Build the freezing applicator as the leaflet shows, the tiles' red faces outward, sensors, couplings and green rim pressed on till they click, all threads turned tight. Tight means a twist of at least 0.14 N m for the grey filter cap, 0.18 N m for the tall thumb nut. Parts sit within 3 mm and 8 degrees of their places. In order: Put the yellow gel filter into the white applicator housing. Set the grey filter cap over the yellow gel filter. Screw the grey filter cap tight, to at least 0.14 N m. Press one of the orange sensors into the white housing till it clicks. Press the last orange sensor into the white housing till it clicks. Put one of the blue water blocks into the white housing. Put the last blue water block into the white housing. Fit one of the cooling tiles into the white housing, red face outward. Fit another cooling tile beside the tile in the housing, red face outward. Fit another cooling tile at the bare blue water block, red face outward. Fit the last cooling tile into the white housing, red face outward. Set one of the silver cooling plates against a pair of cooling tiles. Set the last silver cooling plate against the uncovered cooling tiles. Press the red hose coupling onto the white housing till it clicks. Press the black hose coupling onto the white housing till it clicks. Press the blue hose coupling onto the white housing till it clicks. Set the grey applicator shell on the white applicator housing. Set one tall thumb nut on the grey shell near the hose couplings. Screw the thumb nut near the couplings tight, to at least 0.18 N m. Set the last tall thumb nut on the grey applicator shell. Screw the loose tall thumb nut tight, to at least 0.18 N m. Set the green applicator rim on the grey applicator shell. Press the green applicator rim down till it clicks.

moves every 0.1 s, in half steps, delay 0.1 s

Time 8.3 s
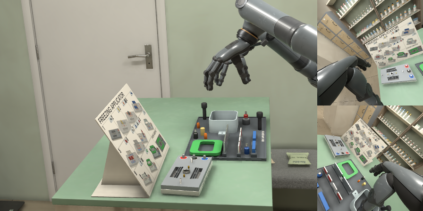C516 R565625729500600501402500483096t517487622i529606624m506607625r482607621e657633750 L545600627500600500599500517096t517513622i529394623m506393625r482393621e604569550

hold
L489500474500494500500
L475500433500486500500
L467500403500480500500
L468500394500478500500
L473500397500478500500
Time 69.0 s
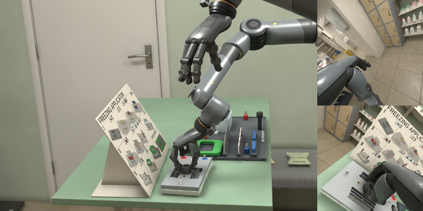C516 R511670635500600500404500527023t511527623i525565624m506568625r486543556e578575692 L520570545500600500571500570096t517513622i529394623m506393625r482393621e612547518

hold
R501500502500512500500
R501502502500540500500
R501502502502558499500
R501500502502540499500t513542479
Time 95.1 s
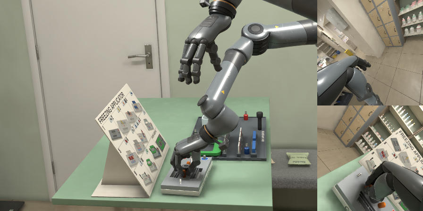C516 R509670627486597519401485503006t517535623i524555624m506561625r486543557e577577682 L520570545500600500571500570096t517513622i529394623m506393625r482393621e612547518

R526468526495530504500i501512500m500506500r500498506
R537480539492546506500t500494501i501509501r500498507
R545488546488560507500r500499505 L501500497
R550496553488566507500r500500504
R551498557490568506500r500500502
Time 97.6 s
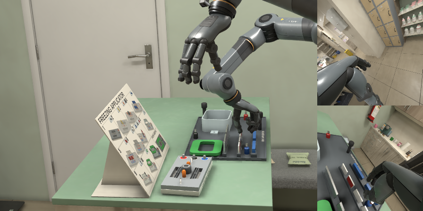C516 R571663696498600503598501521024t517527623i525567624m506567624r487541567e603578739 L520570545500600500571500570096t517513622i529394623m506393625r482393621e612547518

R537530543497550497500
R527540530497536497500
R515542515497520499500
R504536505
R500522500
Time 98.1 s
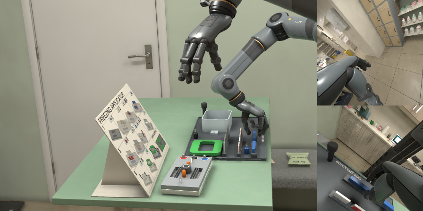C516 R580672706500600501598500480024t517527623i525567624m506567624r487541567e615579747 L520570545500600500571500570096t517513622i529394623m506393625r482393621e612547518

R500510500
hold
hold
hold
hold
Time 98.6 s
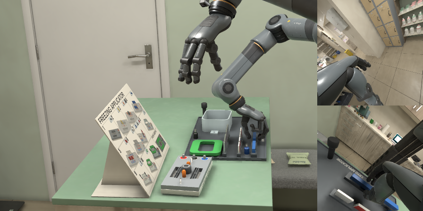C516 R580675706500600500598500480024t517527623i525567624m506567624r487541567e614581746 L520570545500600500571500570096t517513622i529394623m506393625r482393621e612547518

Rt500501500i500499500m500498500
Rt500504500i500497500m500495500
Ri500497500
Ri500496500m500495500
Rt499503500i500496500m500495500
Ri500496500m500495500
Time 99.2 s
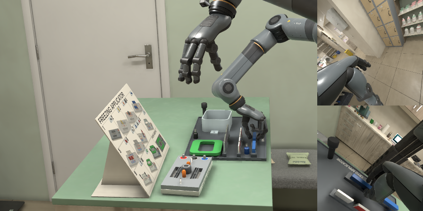C516 R580675706500600500598500480015t517530623i525563624m506561625r487541567e614580746 L520570545500600500571500570096t517513622i529394623m506393625r482393621e612547518

Rt500503500i500496500m500495500
Rt500503501i500496501m500501500
Rt500499500i500496500m500501499
Ri499495500
Rt501505499i500497499m500496499r500500499
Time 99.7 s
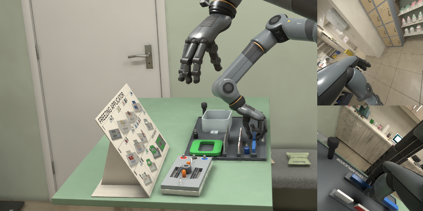C516 R580675706500600500598500480011t517532624i525558625m506559625r487541567e614580746 L520570545500600500571500570096t517513622i529394623m506393625r482393621e612547518

Rt501512497i500495498m500493498r500500497
Rt502517495i499492496m500491497
Rr500500497
Rr500500497
Rr500500497
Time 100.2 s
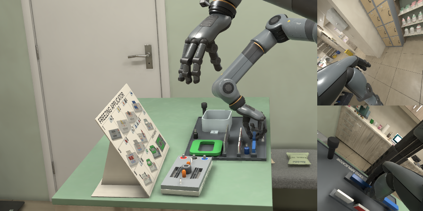C516 R580675706500600500598500480007t517534623i524557624m506557624r487541563e614581746 L520570545500600500571500570096t517513622i529394623m506393625r482393621e612547518

Rr500500497
Rr500500497
hold
R500498500r500501497
R500490500
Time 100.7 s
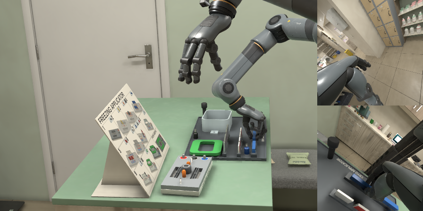C516 R580675706500600500598500480007t517534623i524557624m506557624r487541559e614581746 L520570545500600500571500570096t517513622i529394623m506393625r482393621e612547518

R500480500
R500474500r500501499
R499470498500498500500
R491456493500492500500
R481442484500480500500
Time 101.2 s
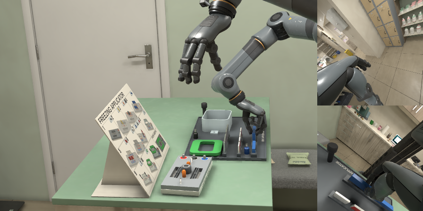C516 R580668706500600500598500482007t517534623i524558624m506557624r486542557e615578747 L520570545500600500571500570096t517513622i529394623m506393625r482393621e612547518

R464444471500460500500
R448456458500442500500
R441474451502434499500
R441488451502432499500
R442496453500432500500
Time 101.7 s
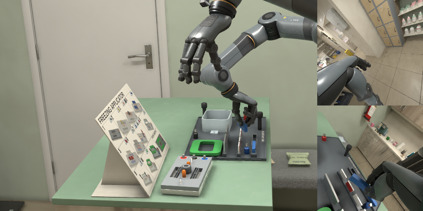C516 R568657696500600500596500527007t517534623i524558624m506557624r486542556e604576740 L520570545500600500571500570096t517513622i529394623m506393625r482393621e612547518

R442498453500432500500
R444498452501432502500
R442500453501432502500
R442500453501432502500e459488441
R442500453501432502500e466482445
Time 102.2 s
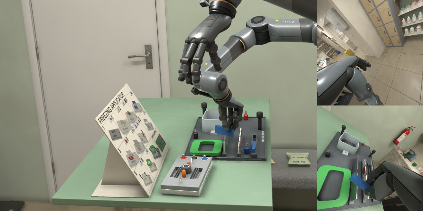C516 R552657684500600500561499579007t517534623i524558624m506557624r486542556e590577724 L520570545500600500571500570096t517513622i529394623m506393625r482393621e612547518

R442500453501432502500
R442500453499432503500
R442500453499432503500t501515495i499493498m500492496
R442500453501432502500
R442502453501432502500
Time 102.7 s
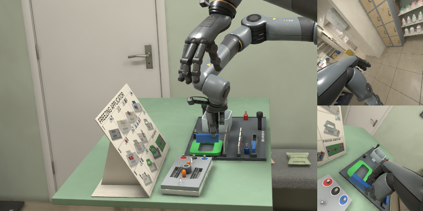C516 R536657671500600501503499600007t517534623i524558625m506557624r486542556e582573711 L520570545500600500571500570096t517513622i529394623m506393625r482393621e612547518

R440500453498432501500
R440500453498432501500
R440500453499432503500
R442502453499432503500
R442502453499432503500
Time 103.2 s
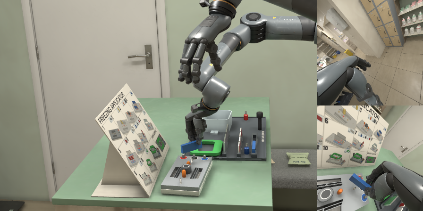C516 R520657658500600501443499582007t517534623i524558625m506557624r486542556e580571703 L520570545500600500571500570096t517513622i529394623m506393625r482393621e612547518

R442506454499432503500
R443510456499434503500
R452520461498442501500
R459528469498454501500
R475534480498470501500
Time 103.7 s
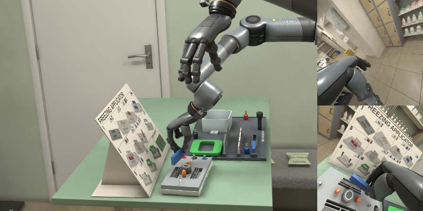C516 R506660646499600501407499538007t517534623i524558625m506557624r486542556e579573700 L520570545500600500571500570096t517513622i529394623m506393625r482393621e612547518

R487532490498484501500
R497522497
R500510500
hold
R501500502499500503500
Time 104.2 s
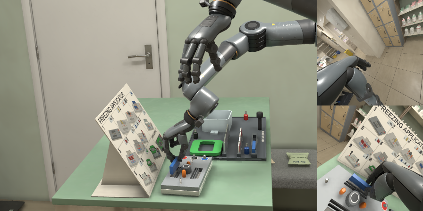C516 R503666644499600501404499528007t517534623i524558625m506557624r486542556e579578698 L520570545500600500571500570096t517513622i529394623m506393625r482393621e612547518

hold
hold
R500500500504500498500
R500500500505498496500
R499500498507498495500
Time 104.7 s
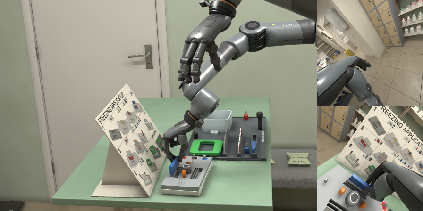C516 R503666644499600502404499527007t517534623i524558625m506557624r486542556e579578698 L520570545500600500571500570096t517513622i529394623m506393625r482393621e612547518

R498500501507498497500
R499500498507498497500
R498500501507498497500
R498504501
R496508502
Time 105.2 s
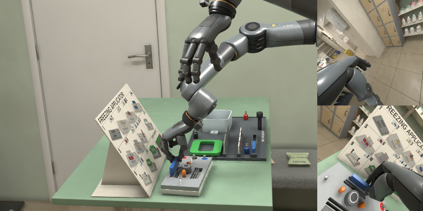C516 R503666645502600508403500526007t517534623i524558625m506557624r486542556e578578695 L520570545500600500571500570096t517513622i529394623m506393625r482393621e612547518

R497508497
R498502494
R501502497496500502500
R501504502493500503500
R502508506490500502500
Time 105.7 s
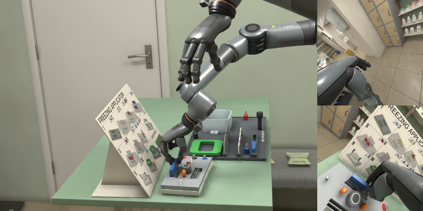C516 R502668644502600507403500525007t516534623i524558625m506557624r486542556e578579694 L520570545500600500571500570096t517513622i529394623m506393625r482393621e612547518

R504508505492500501500
hold
R501502502498500501500
hold
hold
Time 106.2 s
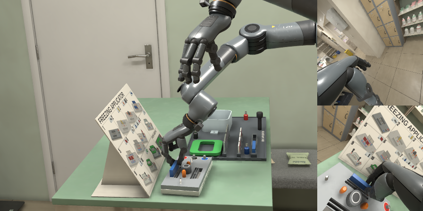C516 R502669644501600502403500525007t517534623i524558625m506557624r486542556e578580697 L520570545500600500571500570096t517513622i529394623m506393625r482393621e612547518

R501506502
R501512502m500491495
R503510501
hold
R501500502
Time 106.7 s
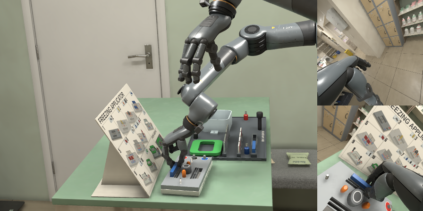C516 R502671644501600502403500525007t517534623i524558625m506557624r486542556e578581697 L520570545500600500571500570096t517513622i529394623m506393625r482393621e612547518

hold
Rt501512496i500495498m500493497
Rt500504499i500498499m500498499
Rt500499500i500501500m500501500
Rt500499500i500501500m500501500
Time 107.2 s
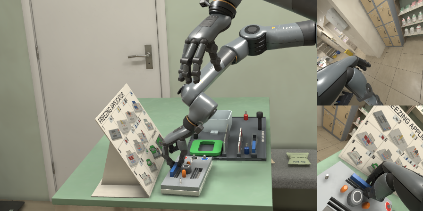C516 R502671645501600502403500525008t517533623i525558625m506558624r486542556e578581697 L520570545500600500571500570096t517513622i529394623m506393625r482393621e612547518

Rt500498500i500502500m500502500
Rt500498500i500502500m500502500
Rt500495500i501507500m500506500r500499502
Ri501507500m500507500r500499505
Rr500499505
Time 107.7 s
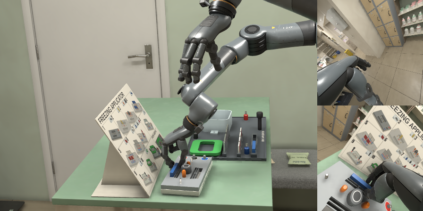C516 R503671645501600502403500525018t517529623i525564625m506563624r487542558e579581697 L520570545500600500571500570096t517513622i529394623m506393625r482393621e612547518

Rr500499506
Rr500499505
Rr500499504
R500496500
R500484500r500500501
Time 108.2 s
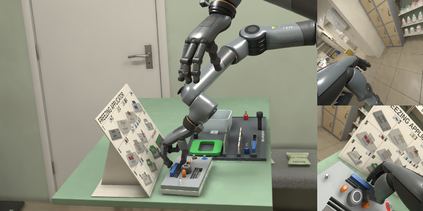C516 R503671645501600502403500525024t516527623i525567625m506567624r487540566e579581697 L520570545500600500571500570096t517513622i529394623m506393625r482393621e612547518

R503472501500502500500
R514468507500516500500
R526470515500532500500
R540480525500548500500
R552488533500562500500
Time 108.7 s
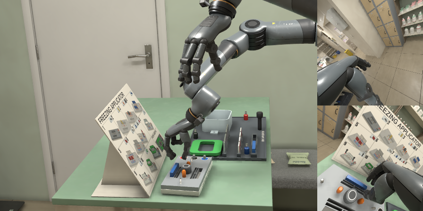C516 R506664647500600501409500541024t516527623i525567625m506567624r487540566e579576699 L520570545500600500571500570096t517513622i529394623m506393625r482393621e612547518

R558496537503568501500
R558498537503570501500
R560500536500570500500
R560500536500570500500
R558502537502570499500
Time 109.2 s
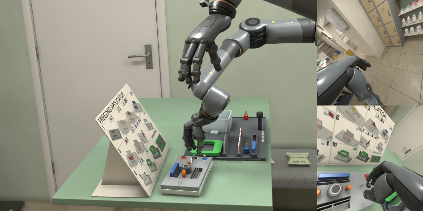C516 R522663656499600501450499587024t516527623i525567625m506567624r487540566e579575699 L520570545500600500571500570096t517513622i529394623m506393625r482393621e612547518

R558502537501570497500
R558502537499570498500
R560500536500570500500
R561502538502570499500
R558500537502570499500
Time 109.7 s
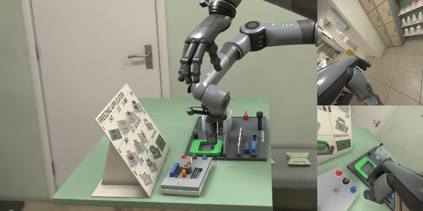C516 R537663666499600501512499599024t516527623i525567625m506567624r487540566e580579704 L520570545500600500571500570096t517513622i529394623m506393625r482393621e612547518

R558500537499570498500e511504532
R560500536499570498500e517498543
R558500537500570500500e522504549
R558502537500570500500
R559502539499570498500
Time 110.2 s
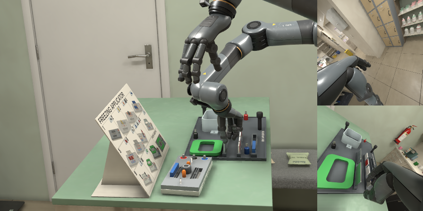C516 R553663676499600501569500572024t516527623i525567625m506567624r487540566e584580715 L520570545500600500571500570096t517513622i529394623m506393625r482393621e612547518

R561502538499570498500
R558502537499570498500
R558504537498570501500
R557510535498568501500
R555516534499564498500
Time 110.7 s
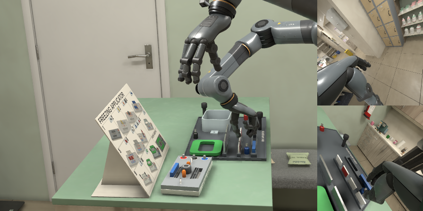C516 R569664686499600501599501516024t516527623i525567625m506567624r487540566e596582732 L520570545500600500571500570096t517513622i529394623m506393625r482393621e612547518

R544530529499552498500
R532540521497538499500
R517542510500522500500
R505536502500508500500
R500524500
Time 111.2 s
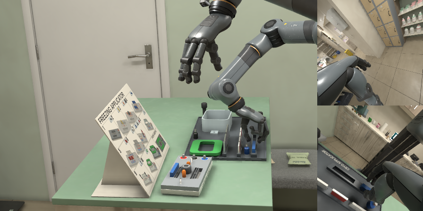C516 R577672691500600501598501480024t516527623i525567625m506567624r487540566e608584742 L520570546500600500571500570096t517513622i529394623m506393625r482393621e612547518

R500510500
R500502500
hold
hold
hold
Rt500503500i500497500m500498500
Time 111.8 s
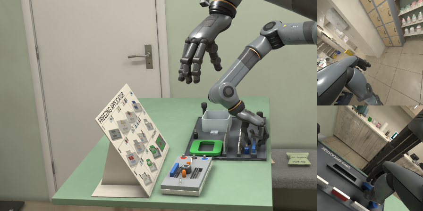C516 R577675691500600500598500480024t516527623i525567625m506567624r487540566e607586742 L520570545500600500571500570096t517513622i529394623m506393625r482393621e612547518

Rt500505500i499494500m500495500
hold
Rt500504500i499494500m500495500
Rt500504500i499494500m500495500
Rt500504500i499494500m500495500
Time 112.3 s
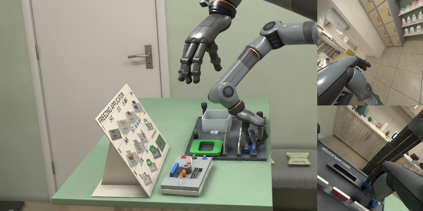C516 R577675691500600500598500480012t517532623i525560625m506561624r487540566e607586742 L520570545500600500571500570096t517513622i529394623m506393625r482393621e612547518

Rt500499500i500499499m500495500
Rt501503499i500497499m500499499
Rt501510497i500494498m500497498r500500498
Rt502516495i499491497m500495497r500500497
Rt502516495m500494497r500500497
